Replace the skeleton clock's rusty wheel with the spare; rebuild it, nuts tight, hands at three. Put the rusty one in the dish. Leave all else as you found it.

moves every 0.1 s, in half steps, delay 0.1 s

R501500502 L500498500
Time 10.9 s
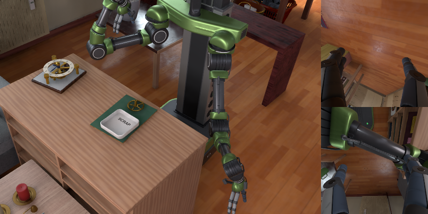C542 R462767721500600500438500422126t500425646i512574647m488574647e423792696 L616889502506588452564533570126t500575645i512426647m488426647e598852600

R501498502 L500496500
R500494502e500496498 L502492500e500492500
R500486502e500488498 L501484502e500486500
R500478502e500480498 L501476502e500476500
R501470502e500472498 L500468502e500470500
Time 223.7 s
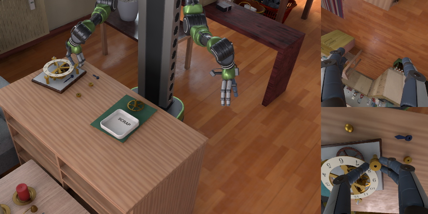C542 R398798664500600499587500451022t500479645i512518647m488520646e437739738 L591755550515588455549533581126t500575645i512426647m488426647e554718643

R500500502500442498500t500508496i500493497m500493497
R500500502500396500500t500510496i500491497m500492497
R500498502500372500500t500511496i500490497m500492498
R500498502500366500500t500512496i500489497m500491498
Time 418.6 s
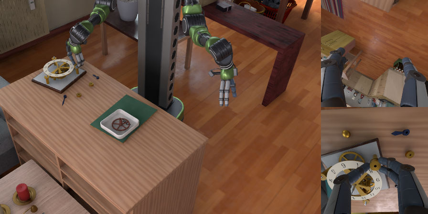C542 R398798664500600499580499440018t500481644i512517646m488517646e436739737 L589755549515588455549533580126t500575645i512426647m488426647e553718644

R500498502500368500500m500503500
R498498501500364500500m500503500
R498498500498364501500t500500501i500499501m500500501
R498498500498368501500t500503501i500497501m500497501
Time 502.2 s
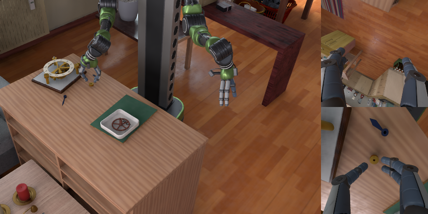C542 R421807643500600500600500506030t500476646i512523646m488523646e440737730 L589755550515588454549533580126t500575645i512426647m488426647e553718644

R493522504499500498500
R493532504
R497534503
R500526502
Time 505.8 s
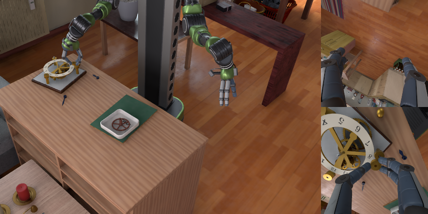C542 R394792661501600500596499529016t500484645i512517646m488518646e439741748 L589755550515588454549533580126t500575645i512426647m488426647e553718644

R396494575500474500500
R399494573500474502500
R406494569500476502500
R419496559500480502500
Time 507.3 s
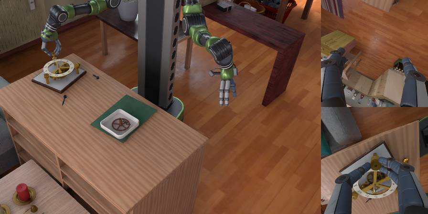C542 R363793683501600500584499554016t500484645i512517646m488518646e439741753 L589755550515588454549533580126t500575645i512426647m488426647e553718643

hold
hold
R500500502
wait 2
R500502502
R498506501
R498510500
R498512500
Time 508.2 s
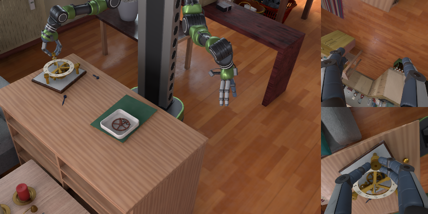C542 R363794683501600500584499554016t500484645i512517646m488518646e439741753 L589755550515588454549533580126t500575645i512426647m488426647e553718643

R500512500
R500512502
R500512502
R500498502
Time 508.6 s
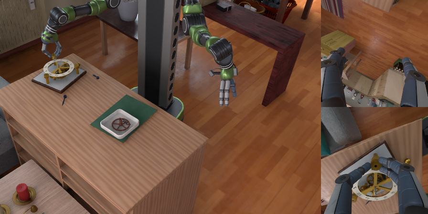C542 R362796682501600500584499554016t500484645i512517646m488518646e438741753 L589755550515588454549533580126t500575645i512426647m488426647e553718643

hold
hold
hold
hold
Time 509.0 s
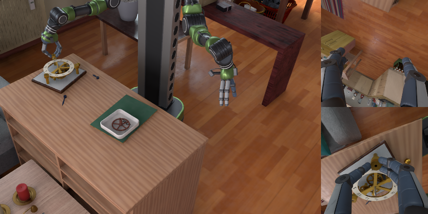C542 R362796682501600500584499554016t500484645i512517646m488518646e438741753 L589755550515588454549533580126t500575645i512426647m488426647e553718643

hold
hold
R499500504
R499500506
hold
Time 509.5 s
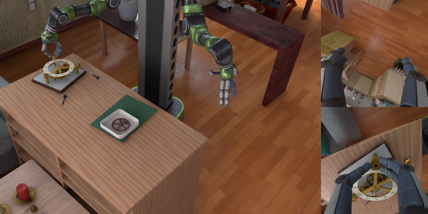C542 R362795682501600500584499554016t500484645i512517646m488518646e439741753 L589755550515588454549533580126t500575645i512426647m488426647e553718643

hold
R500498500
R502500499
hold
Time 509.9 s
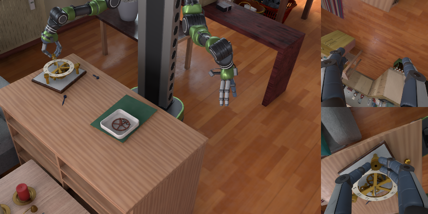C542 R362795683501600500584499554016t500484645i512517646m488518646e439741753 L589755550515588454549533580126t500575645i512426647m488426647e553718643

hold
R499500504
R497500505
hold
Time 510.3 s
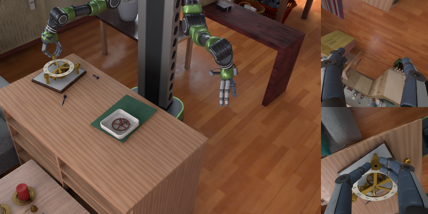C542 R363796682501600500584499554016t500484645i512517646m488518646e439741753 L589755550515588454549533580126t500575645i512426647m488426647e553718643

hold
R500502502
R501506502
R501508502
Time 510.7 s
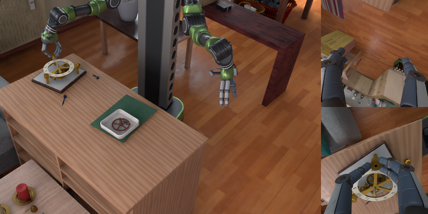C542 R362796683501600500584499554016t500484645i512517646m488518646e439741753 L589755550515588454549533580126t500575645i512426647m488426647e553718643

R501508502t500507498i500492497m500492497
hold
hold
hold
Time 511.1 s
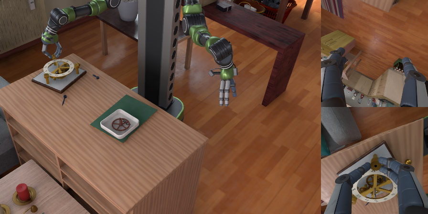C542 R363797683501600500584500554016t500484645i512516646m488517646e439741753 L589755550515588454549533580126t500575645i512426647m488426647e553718643

R500502502500538500500t500510496i500492497m500492497
R499502504500574500500t500515494i500488496m500488496
R499502504500600500500
R499500504500606500500t500515494
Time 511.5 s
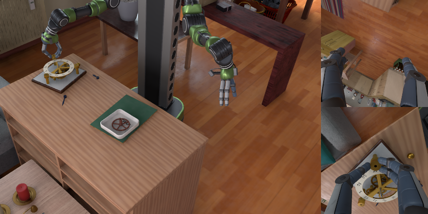C542 R363797683501600500593499536015t500484645i512516646m488516646e438741752 L589755550515588454549533580126t500575645i512426647m488426647e553718643

R499500504500608502500
R499500504500608502500
R500500502500608500500
R500500502500608500500
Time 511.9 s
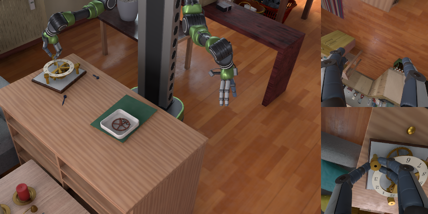C542 R363797683500600499593499464015t500484645i512516646m488516646e434740746 L589755550515588454549533580126t500575645i512426647m488426647e553718643

R500500502502608500500
R500500502502602500500t500511496i500491497m500491497
R501500502502570499500t500504499i500497499m500497499
R501500504500526498500t500499500i500501500m500501500
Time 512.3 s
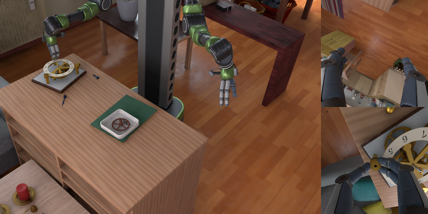C542 R363797683499600499553500415015t500484645i512516646m488516646e427738738 L589755550515588454549533580126t500575645i512426647m488426647e553718643

R499500504500464498500t500498500i500502500m500502500
R500500502500412500500t500497500i500503500m500503500
R500500502500378500500t500496500i500504500m500504500
R500500502500368500500t500493500i500506501m500507501
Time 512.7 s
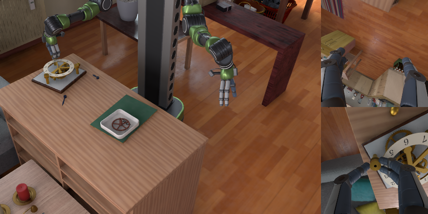C542 R363797683500600499566499425020t500481645i512518646m488518646e428739739 L589755550515588454549533580126t500575645i512426647m488426647e553718644

R498498501498366500500t500494500
R498498501498368501500t500504500i500496501m500497501
R498498500498370501500t500505500i500495500m500496500
R498500500498378501500t500505500i500494500m500495500
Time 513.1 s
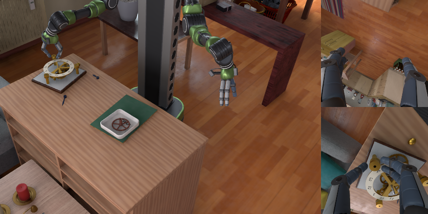C542 R363797683502600500600498507026t500478646i512521647m488522647e435741749 L589755550515588454549533580126t500575645i512426647m488426647e553718643

R498498501498412501500t500501500i500498500m500499500
R498498501498458501500t500505498i500496498m500496499
R499498504500520502500t500511495i500491496m500492497
R499500504500572500500t500514494i500488495m500489496
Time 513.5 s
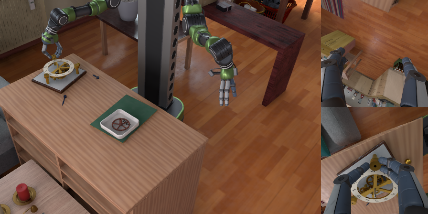C542 R363797683501600500586499552019t500482645i512517646m488518646e439741753 L589755550515588454549533580126t500575645i512426647m488426647e553718643

R499500504500608500500t500510497i500492498m500493498
R501498504500626500500t500511497i500492498m500493498
R501498504500632502500t500512496i500491497m500492498
R499498504501634502500t500514494i500489496m500491497
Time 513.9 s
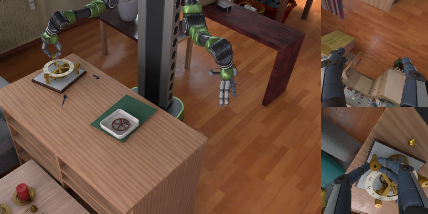C542 R363797683502600499599498490015t500483645i512515646m488516646e436741749 L589755550515588454549533580126t500575645i512426647m488426647e553718643

R499498504502634500500t500515494m500490497
R501498504502634500500
R501498504502604500500t500507498i500495499m500495499
R499498504502558500500t500499500i500501500m500500499
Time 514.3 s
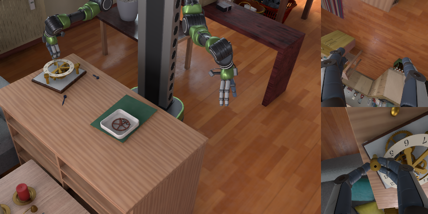C542 R363797683500600499560499420015t500484644i512515646m488516646e428739739 L589755550515588454549533580126t500575645i512426647m488426647e553718643

R499498504500492500500t500498500i500501500m500501500
R498500501500430500500t500497500i500502500m500502500
R498500501500388500500t500496500i500503500m500503500
R500500502500370500500t500495500i500506499m500505500
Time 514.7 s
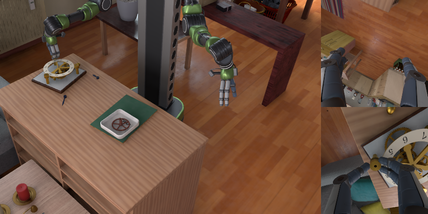C542 R363797683500600499567499426020t500481644i512518647m488518646e427738738 L589755550515588454549533580126t500575645i512426647m488426647e553718644

R500498502500366500500t500496501i500505500m500506500
R498498500500366500500t500498501i500501500m500501500
R498498500498368501500t500503501i500496501m500496501
R498500500498372501500m500496500
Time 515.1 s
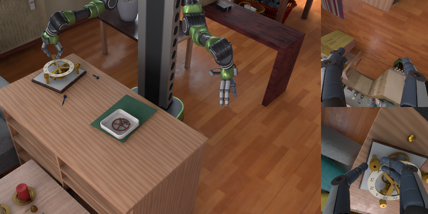C542 R363797683502600500600498499029t500476645i512522646m488522646e435740748 L589755550515588454549533580126t500575645i512426647m488426647e553718644

R498498500497396503500t500505500i500495500m500496500
R498498501497438503500t500502499i500499499m500499499
R498498501498476501500t500507497i500495498m500494498
Rt500512496i500491497m500491498
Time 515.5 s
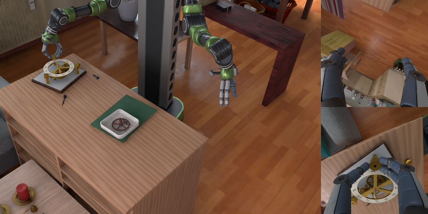C542 R363797683500600500585500553020t500481645i512518646m488518646e439741753 L589755550515588454549533580126t500575645i512426647m488426647e553718643

R500500502t500509497i500492498m500492498
Rt500510497i500492498m500492498
Ri500492497
Rt500510496i500491497m500491497
R501500504500520500500t500511496
R501500504500558500500i500491497m500491497
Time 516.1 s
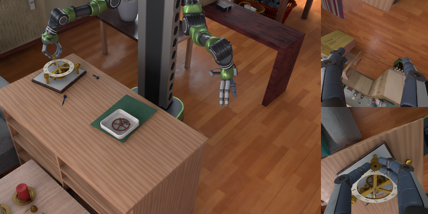C542 R363797683501600500585500553016t500483644i512516646m488516646e439741753 L589755550515588454549533580126t500575645i512426647m488426647e553718643

R501500504500596500500t500512496i500490497m500490497
R501500504500620500500t500514494i500489496m500489496
R499498504500630500500t500515494
R499498504502634500500
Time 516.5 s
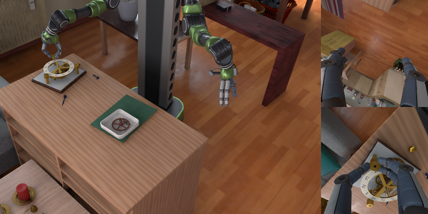C542 R363797683501600499600499508015t500483645i512515646m488515646e437741750 L589755550515588454549533580126t500575645i512426647m488426647e553718643

R501498504502636500500t500514494
R501498504502636500500
R501498504502620500500t500509497i500494498m500493498
R499498504502576500500t500502500i500498500m500498500
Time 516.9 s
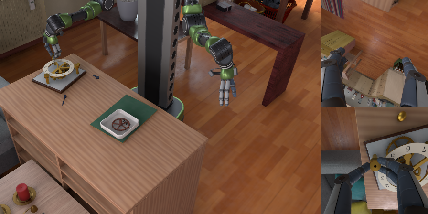C542 R363797683501600498573499431015t500483644i512515646m488515646e429739740 L589755550515588454549533580126t500575645i512426647m488426647e553718643

R499498504502520500500t500499500i500501500m500501500
R499500504500452500500t500498500i500502500m500502500
R500500502500404500500t500497499i500503499m500503499
R500500502500376500500t500495500i500505500m500505500
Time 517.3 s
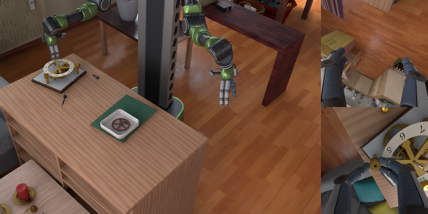C542 R363797683500600499555499417019t500481645i512517646m488517646e427738737 L589755550515588454549533580126t500575645i512426647m488426647e553718644

R500500502500366500500t500495500i500506500m500506500
R498500501500364500500t500496501
R498498500498366501500t500503501i500496501m500497501
R498498500498372501500t500503501i500496501m500496501
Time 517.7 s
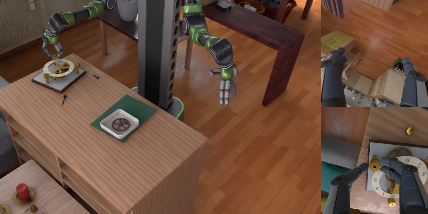C542 R363798683502600500598498481029t500476645i512523646m488523646e434740747 L589755550515588454549533580126t500575645i512426647m488426647e553718644

R498498500498382501500t500504500i500495500m500496500
R496498501497422503500t500501499i500499499m500499499
R496498501497470503500t500505498i500496498m500497498
R499500504498532501500t500511496i500491497m500492497
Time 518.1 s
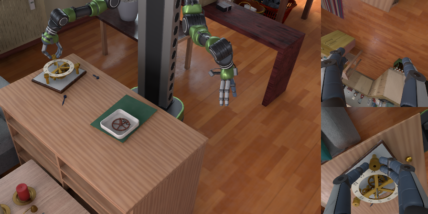C542 R363797683502600501589498545023t500479646i512519647m488519647e439741753 L589755550515588454549533580126t500575645i512426647m488426647e553718643

R501500504500580500500t500514495i500488496m500489497
R499500504500612500500t500510497i500492498m500492499
R499498504500628500500t500511496i500493498m500493498
R499498504500634500500t500513495i500492497m500492497
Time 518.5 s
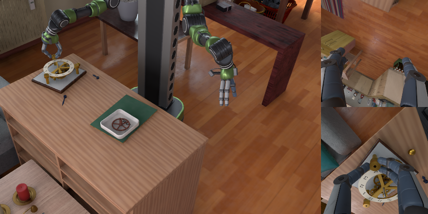C542 R363797683501600500599499516016t500482644i512515646m488516645e437741751 L589755550515588454549533580126t500575645i512426647m488426647e553718643

R499498504502634500500t500514494i500490496m500491496
R501498504502634500500t500515494i500489496m500490496
R501498504501630502500t500512496i500491497m500491497
R501498504501596502500t500505499i500496499m500496499
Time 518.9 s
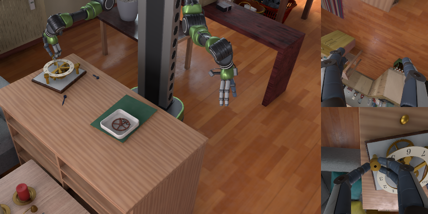C542 R363798683501600499578499438015t500483644i512516646m488516645e430739741 L589755550515588454549533580126t500575645i512426647m488426647e553718643

R499498504502546500500t500499500i500501500m500501500
R499498504500478498500t500498500i500502500m500502500
R498500501500420498500t500497500i500503500m500503500
R498500501500382500500t500496500i500503500m500503500
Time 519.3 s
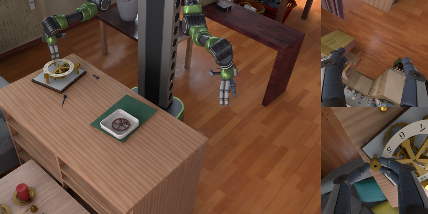C542 R363797683500600499551500414019t500481644i512518646m488518646e426738737 L589755550515588454549533580126t500575645i512426647m488426647e553718644

R498500501500368500500t500498500
R500498502500366500500m500502500
R500498500498366501500t500500501i500498500m500499501
R498498500498370501500t500502501i500496500m500497501
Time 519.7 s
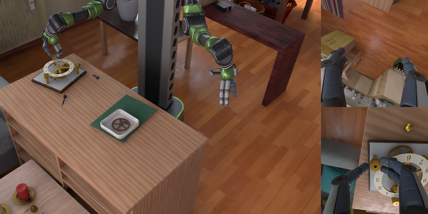C542 R363798683502600500596498473025t500479644i512521646m488520646e433740746 L589755550515588454549533580126t500575645i512426647m488426647e553718644

R498498500498374501500t500503501
R496498499498404501500t500499500i500500501m500499500
R498498501498446501500t500503499i500498500m500497499
Rt500511496i500492497m500491497
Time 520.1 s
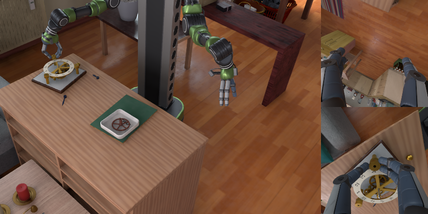C542 R363797683501600501589498546021t500479646i512518647m488518647e438741752 L589755550515588454549533580126t500575645i512426647m488426647e553718643

Rt500517493i500486495m500487495
R500500502t500513495i500490496m500489496
hold
Ri500490497
hold
R499498504500528500500
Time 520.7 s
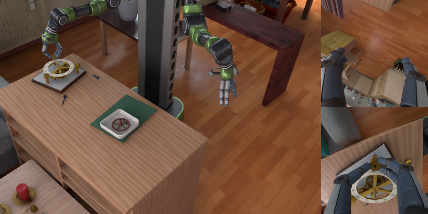C542 R363797683501600500584499554015t500483644i512515646m488516646e439741753 L589755550515588454549533580126t500575645i512426647m488426647e553718643

R501500504500568500500
R501500504500604500500
R499500504500622502500t500513495m500489496
R499498504500630502500t500515494i500490496m500489496
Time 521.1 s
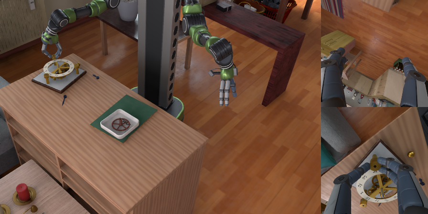C542 R363797683502600500597498523015t500483644i512515646m488515646e437741751 L589755550515588454549533580126t500575645i512426647m488426647e553718643

R499498504501634502500
R499498504502634500500
R501498504502634500500
R501498504502612500500t500508497i500494498m500494498
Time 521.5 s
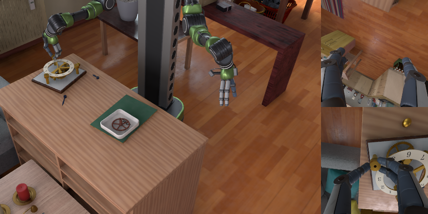C542 R363798683501600499583499445015t500483644i512515646m488515646e431739742 L589755550515588454549533580126t500575645i512426647m488426647e553718643

R499498504502568500500t500501500i500499500m500499500
R499498504500506500500t500498500i500501500m500501500
R499500504500440500500t500497500i500502500m500502500
R498500501500396500500t500496500i500503500m500503500
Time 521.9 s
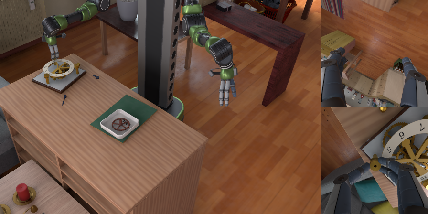C542 R363797683500600499549500413018t500482644i512517646m488517646e426738736 L589755550515588454549533580126t500575645i512426647m488426647e553718644

R500500502500372500500t500496500i500503500m500504500
R500500502500366500500t500499500
R500500502500364500500i500503500m500503500
R498498500498368501500t500502501i500496500m500496500
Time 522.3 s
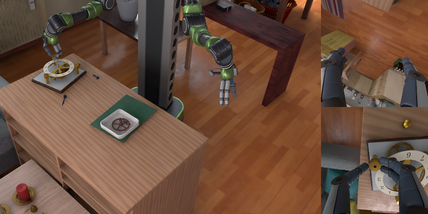C542 R363798683501600500589499455024t500478644i512520647m488520646e433740745 L589755550515588454549533580126t500575645i512426647m488426647e553718644

R498498500498372501500t500502501
R498498500498388501500t500503501
R498498501498430501500t500501500i500499500m500501500
R498498501498482501500t500505498i500497499m500498499
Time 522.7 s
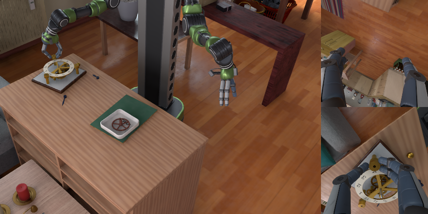C542 R363798683501600501591498541021t500479645i512517647m488517646e438741752 L589755550515588454549533580126t500575645i512426647m488426647e553718643

R499500504498542501500t500510496i500492497m500493498
R499500504500588500500t500505498i500494498m500496499
R499498504500618500500t500506498i500494498m500496499
R499498504500630500500t500508497i500494497m500495498
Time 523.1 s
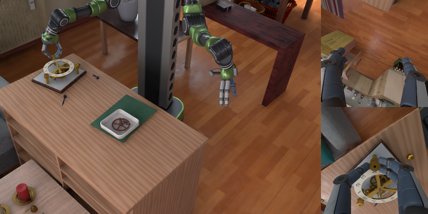C542 R363798683501600500595499530017t500481644i512516646m488516646e438741752 L589755550515588454549533580126t500575645i512426647m488426647e553718643

R499498504500632502500t500510497i500493497m500494498
R499498504501634502500t500511496i500492497m500493497
R499498504501634502500t500512495i500491496m500491496
R499498504502626500500t500509496i500492497m500493497
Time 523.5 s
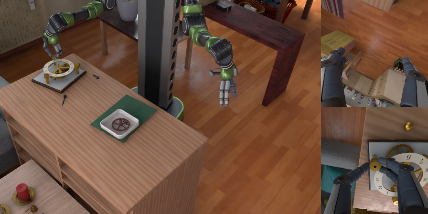C542 R363798683501600499588499452016t500482644i512515646m488516646e432740744 L589755550515588454549533580126t500575645i512426647m488426647e553718643

R499496504502586500500t500503499i500497499m500497499
R499496504500534498500t500498500i500501500m500501500
R500498502500464500500t500497500i500502500m500502500
R498498501498410500500t500496500i500503500m500503500
